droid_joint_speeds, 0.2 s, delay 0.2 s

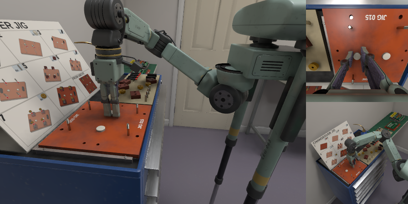R joints 35 114 -68 106 -61 102 -101, 607 175 37, 0 0 -100, 0 100 0, 20. Torso joints 574. Base. Camera 448 582 260, 9 -90 -43, -99 -11 3

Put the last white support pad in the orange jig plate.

[0.00, 0.00, 0.00, 0.00, 0.00, 0.00, 0.00, 0.70, 0.000, 0.000, 0.000, 0.00]
